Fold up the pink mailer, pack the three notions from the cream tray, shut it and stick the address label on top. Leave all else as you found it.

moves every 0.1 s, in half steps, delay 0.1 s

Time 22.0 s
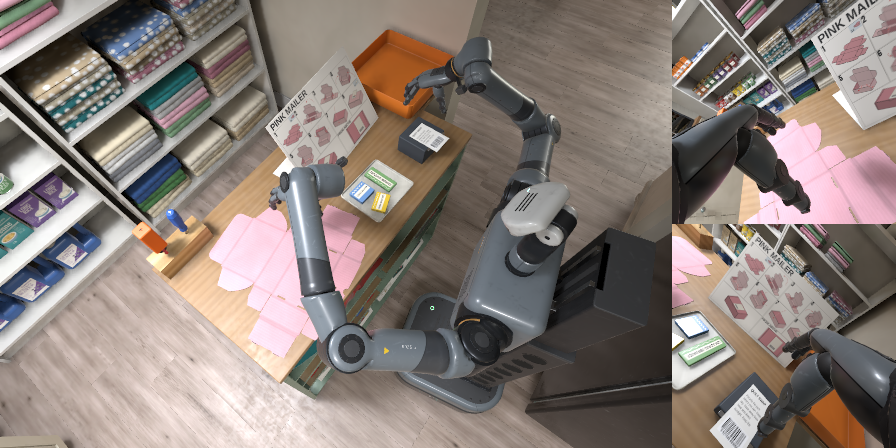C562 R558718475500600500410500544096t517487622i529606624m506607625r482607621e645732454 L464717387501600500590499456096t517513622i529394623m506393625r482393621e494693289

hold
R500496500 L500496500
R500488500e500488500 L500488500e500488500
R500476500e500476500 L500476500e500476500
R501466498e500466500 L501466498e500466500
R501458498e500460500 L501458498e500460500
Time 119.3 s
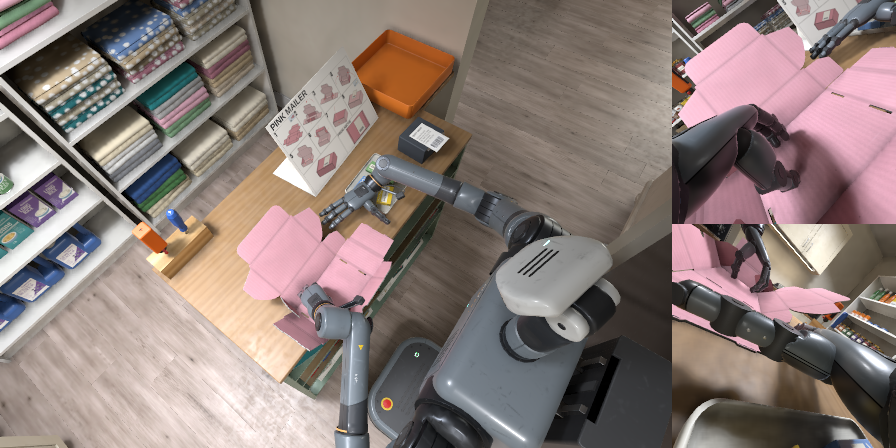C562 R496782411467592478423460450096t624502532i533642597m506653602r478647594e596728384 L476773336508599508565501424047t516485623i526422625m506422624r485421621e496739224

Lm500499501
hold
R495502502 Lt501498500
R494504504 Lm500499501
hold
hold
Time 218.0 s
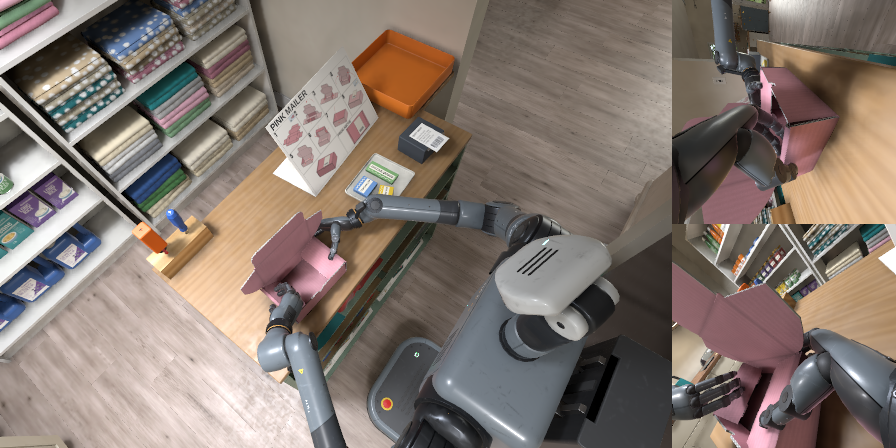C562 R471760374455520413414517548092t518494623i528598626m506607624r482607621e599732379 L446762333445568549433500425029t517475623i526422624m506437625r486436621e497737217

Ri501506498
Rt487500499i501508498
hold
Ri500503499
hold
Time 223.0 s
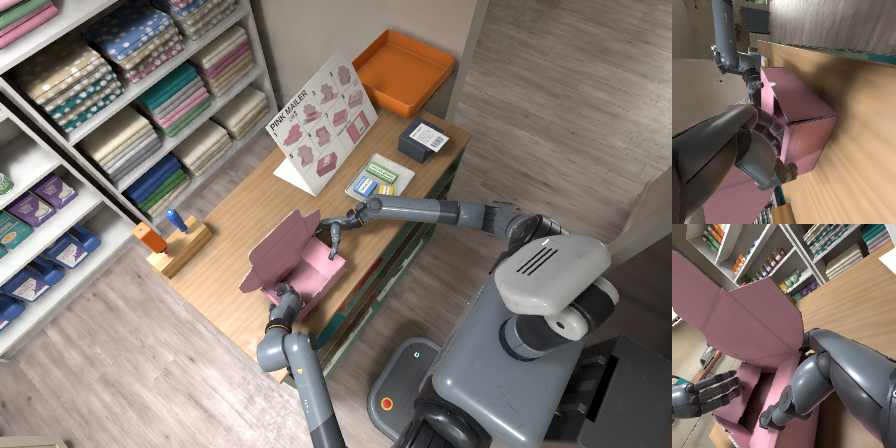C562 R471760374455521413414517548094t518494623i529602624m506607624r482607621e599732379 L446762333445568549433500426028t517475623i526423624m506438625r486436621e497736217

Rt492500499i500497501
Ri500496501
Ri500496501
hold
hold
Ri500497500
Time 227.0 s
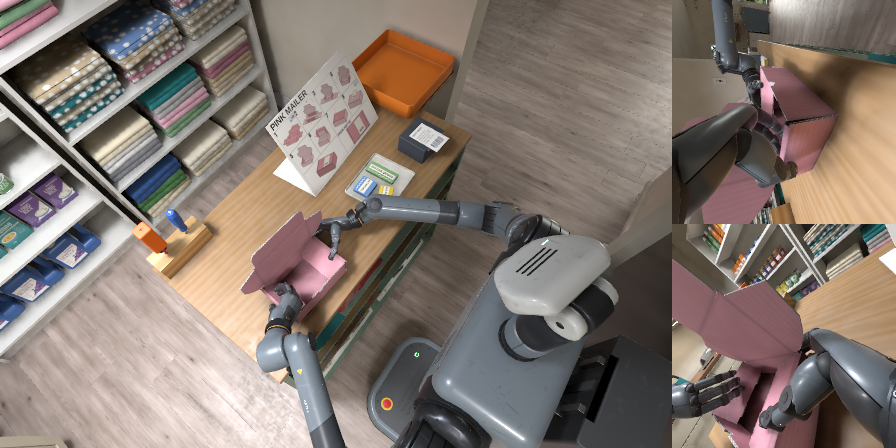C562 R471760374455521413414517548092t518494622i528597626m506607624r482607621e599732379 L446762333445568549433500426027t518471624i526422625m506433624r486436621e497736217

Lt501491500m500500501
Lt502488499
Ri500498501 Lt503484496
Ri500497501 Lt503484495m500501500
Lt502492497
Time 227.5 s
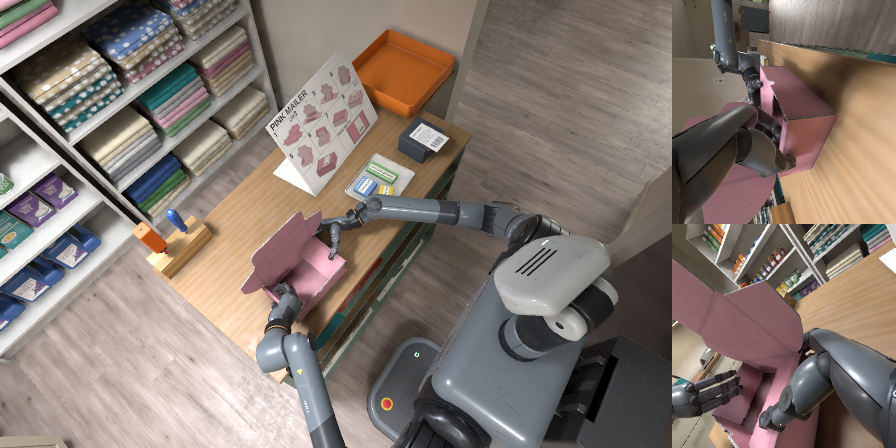C562 R471760374455521413414517548092t518493622i528596626m506607624r482607621e599732379 L445762333445568549434500425015t519462624i526429624m506432625r486436621e497736217

Lt501496498
hold
hold
Ri500498500 Lt500501500
hold
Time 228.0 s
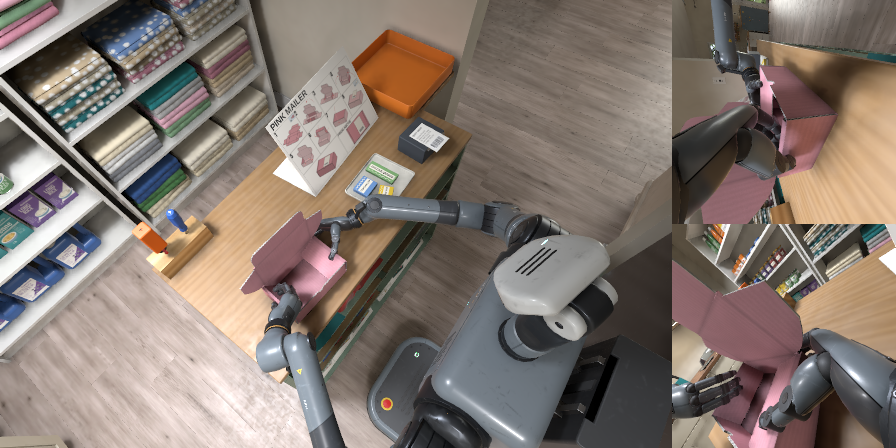C562 R471760374455521413414517548092t518493622i528596626m506607624r482607621e599732379 L445762333445568549433500425016t519464624i526430624m506432625r486436621e497736217

Ri500499500
hold
Rt491500499i500498501 Lt501495498
Lt502492497
hold
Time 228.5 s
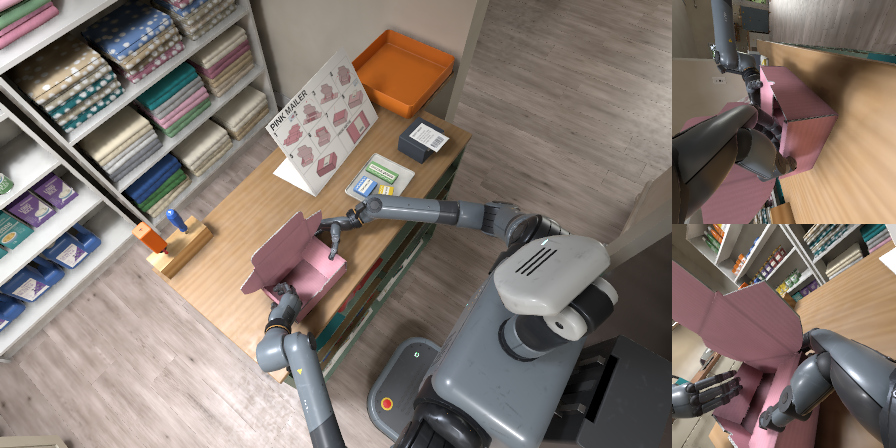C562 R471760374455521413414517548092t518493622i528596626m506607624r482607621e599732379 L446762333445568549433500425018t518467624i526431624m506432625r486436621e497736217

hold
Ri500499500
hold
Ri500500499
hold
Ri500501500
hold
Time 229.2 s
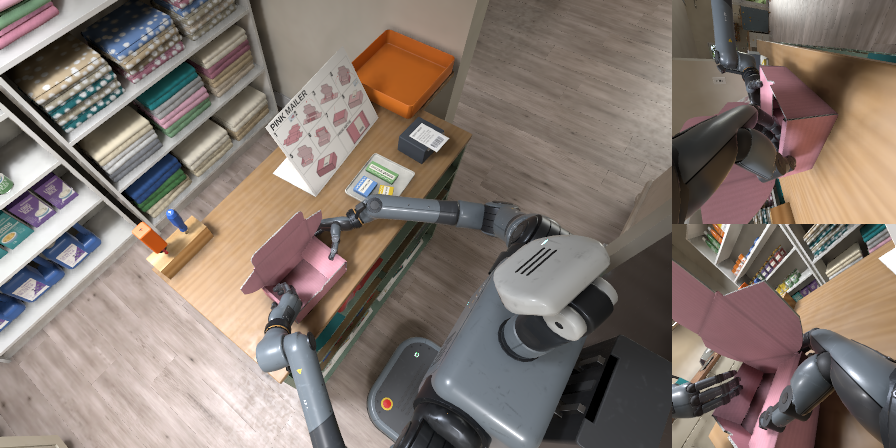C562 R471760374455521413414517548092t518493622i528596625m506607624r482607621e599732379 L446762333445568549433500425017t519465623i526431624m506432625r486436621e496736217

Ri500502500
Ri501506499
Ri501507498
Ri501506498
hold
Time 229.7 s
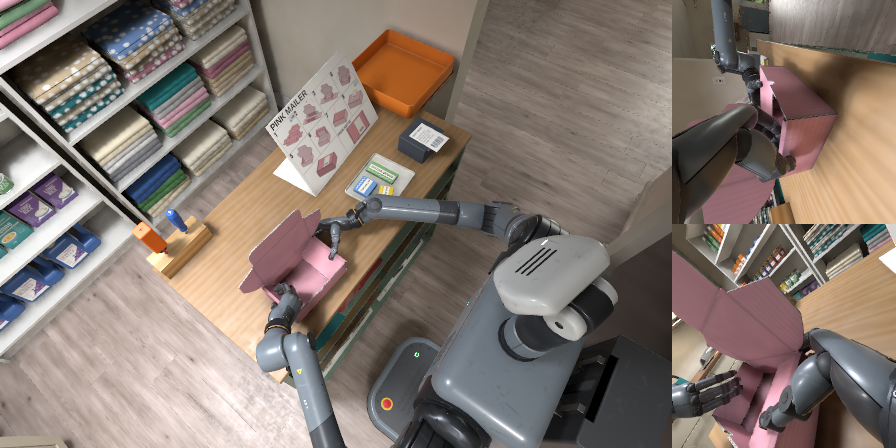C562 R471760374455521413414517548096t518493622i529604624m506607624r482607621e599732379 L446762333445568549433500425017t519465623i526431624m506432625r486436621e496736217

Ri500504498
hold
Ri501506498
hold
Ri501506498
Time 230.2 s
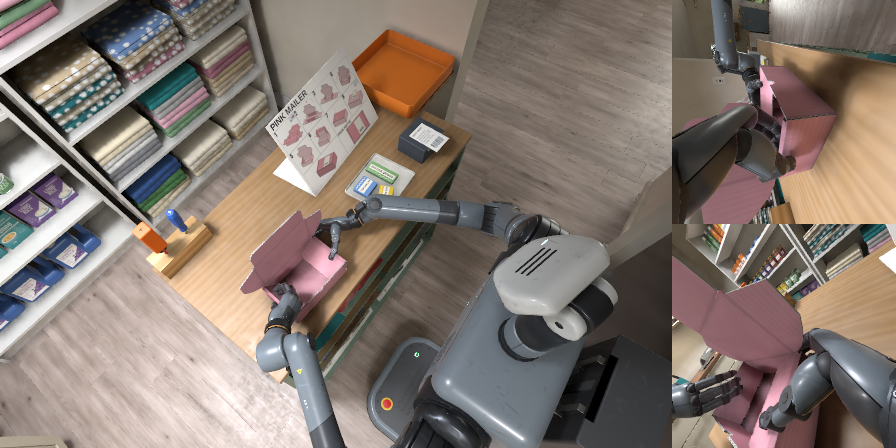C562 R471760374455521413414517548096t518493622i529605624m506607624r482607621e599732379 L446762333445568549433500425017t519465623i526431624m506432625r486436621e496736217

Ri500502499
hold
Ri500499500
hold
hold
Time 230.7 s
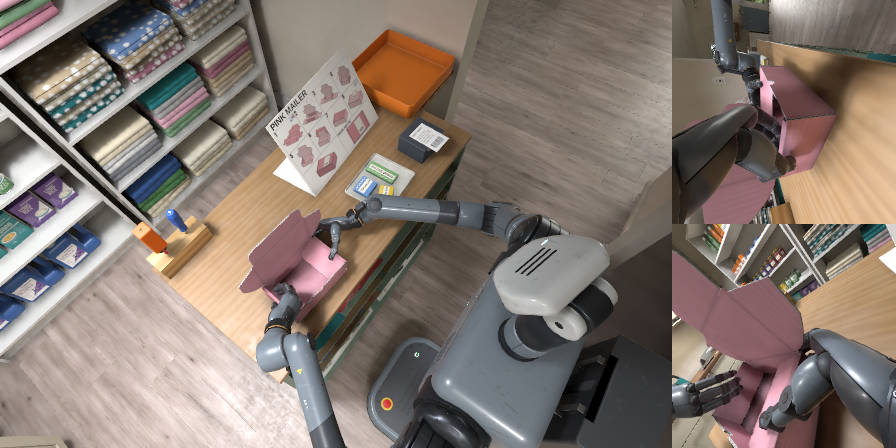C562 R471760374455521413414517548096t518493622i529605624m506607624r482607621e599732379 L446762333445568549433500425017t519465623i526431624m506432625r486436621e496736217

Rt490500499
hold
Ri500504498
Ri501505498
hold
Ri501505498
hold
Ri500504498
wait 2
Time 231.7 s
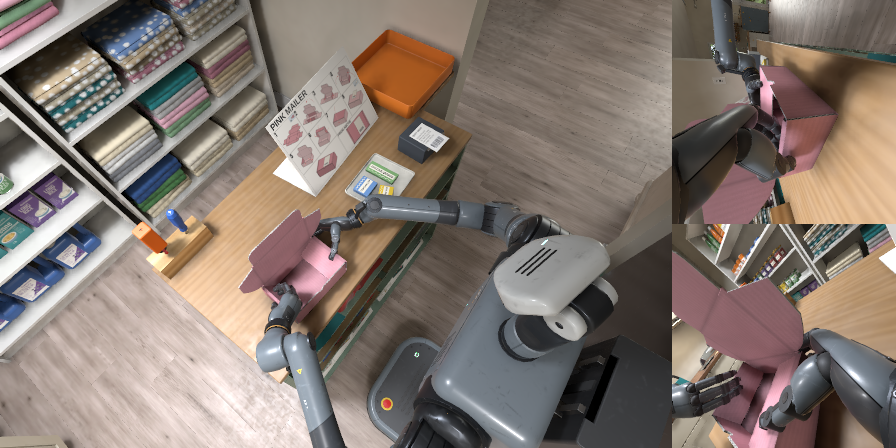C562 R471760374455521413414517548096t518493622i529607623m506607624r482607621e599732379 L446762333445568549433500425017t519465623i526431624m506432625r486436621e496736217

hold
hold
hold
hold
hold
hold
hold
hold
hold
hold
hold
Ri500503498
hold
hold
hold
hold
hold
Ri500504498
hold
Ri501505497
hold
Ri501505497
Ri501505497
hold
hold
hold
hold
Ri500504497
hold
hold
hold
hold
hold
hold
hold
hold
hold
hold
hold
hold
hold
hold
Ri500503498
Ri500503498
hold
hold
hold
hold
hold
hold
hold
Ri500504498
hold
hold
hold
hold
hold
hold
hold
Ri500504497
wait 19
Ri500503498
hold
hold
hold
hold
Rt490501499
L498500499
L495500496
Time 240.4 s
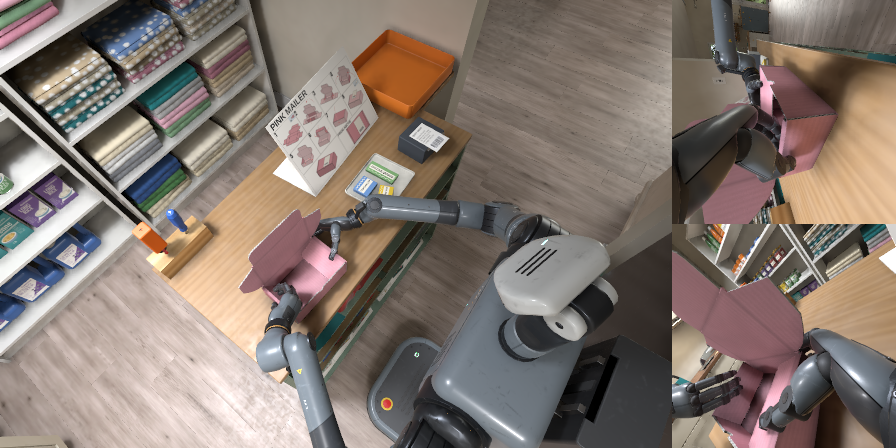C562 R471760374455521413414517548096t518493622i529608623m506607624r482607621e599732379 L446762333445568549433500425017t519465623i526431624m506432625r486436621e496736217

Ri500504498 L492500494
L491500491
L492498494
Ri500502499 L493500497t500503502
Ri500501499 L495500498t499505503
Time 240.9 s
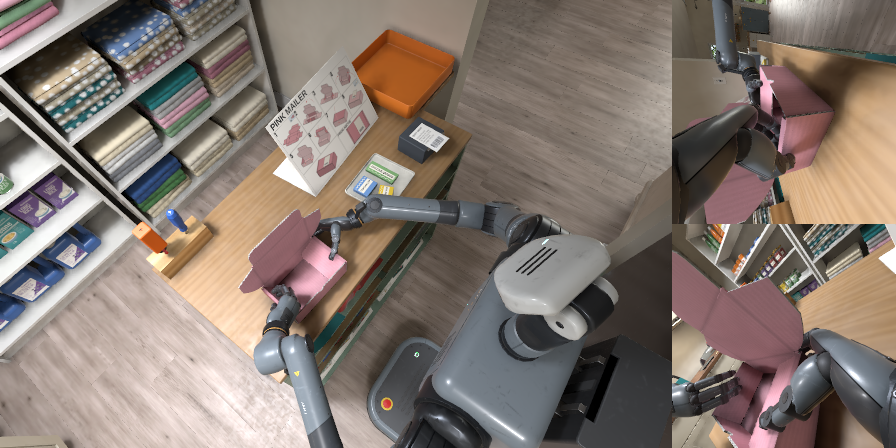C562 R471760374455521413414517548096t518493622i529608623m506607624r482607621e599732379 L445762332446568549433500426014t520461622i526428624m506432625r486436621e496736216

Ri500501500 Lt499504502
hold
Ri500502499
Ri500499500
hold
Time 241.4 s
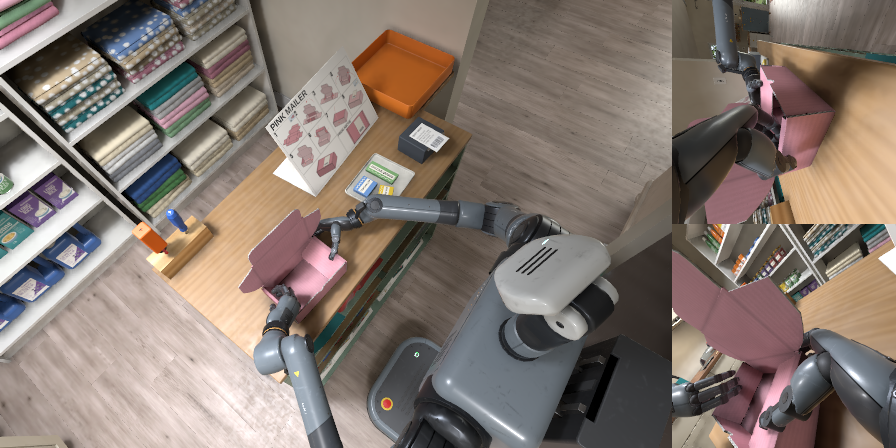C562 R471760374455521413414517548096t518493622i529608623m506607624r482607621e599732379 L445762332446568549433500426019t519466624i526428624m506432625r486436621e496736216

Lt503485496i500500501m500492500
Ri500499501 Lt504480493i499506501
Lm500492500
Lt504479489
Lt505476486i499507499
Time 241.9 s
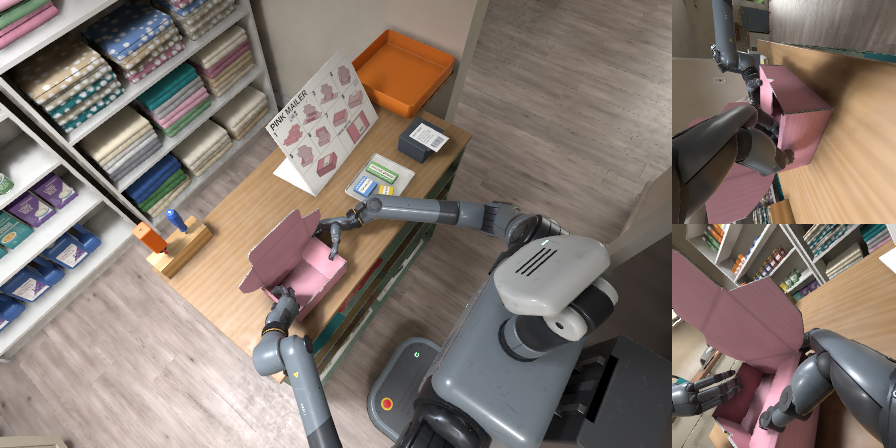C562 R471760374455521413414517548096t518493622i529606623m506607624r482607621e599732379 L444762331445568549433500425011t521454621i526428626m506424625r486436621e496736215

Lt506473483
Lt506474482
Lt505475481
Lt505476481
hold
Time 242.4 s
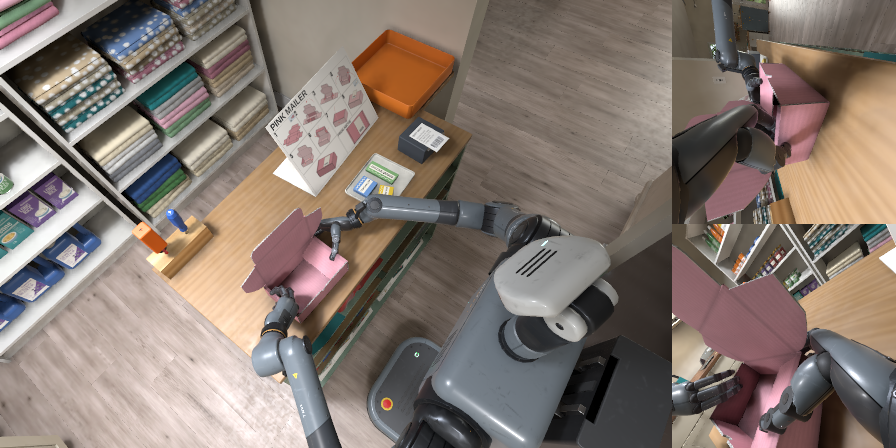C562 R471760374455521413414517548096t517491622i529606624m506607624r482607621e599732379 L443762330445568549433500425005t523444616i526424626m506423625r486436621e496735215

R502512501t492502500
Ri500501500
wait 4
Rt493504499
hold
Rt493503499
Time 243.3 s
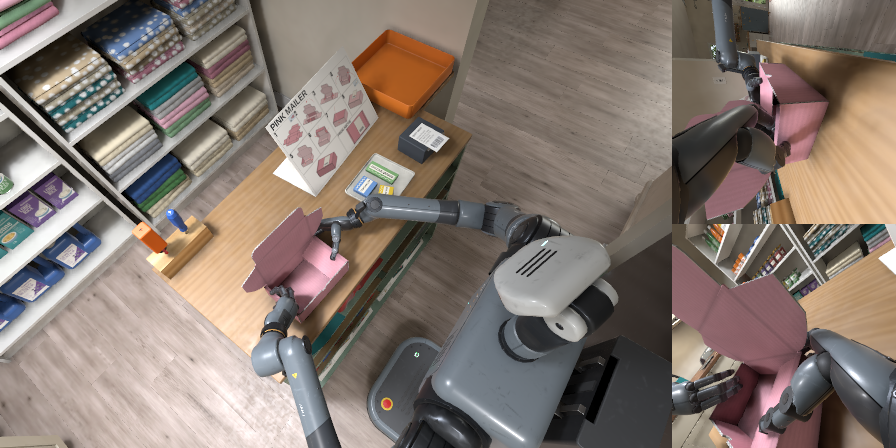C562 R471760374456521413414517548096t517491622i529605624m506607624r482607621e599732379 L443762331445568549433500426004t523444616i526423626m506422625r486436621e496735215

Rt493502500
Ri500502499 Lt499503503
Lt499505504m500503500
Lm500503499
Lt499504502m500501499
